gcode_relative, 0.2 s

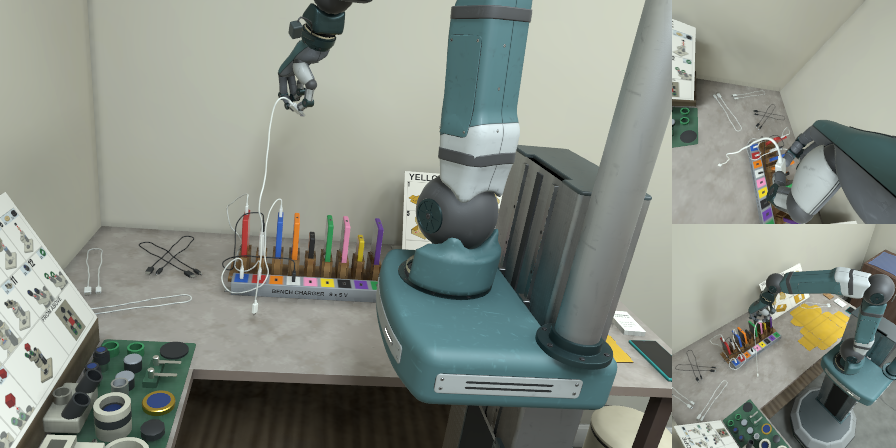R 291 -367 501, -16 13 -98, 58 -79 -20, 4, tips 19 33 107, 18 59 109, 6 45 63. Base. Camera 304 740 707, -9 -93 -37, -99 6 10

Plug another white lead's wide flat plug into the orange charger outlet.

G91 G1 X-1.7 Y-2.3 Z8.4 A-1.7 B0.2 C2.1 S0.0
M100 (thumb) -1.3 0.0 0.2
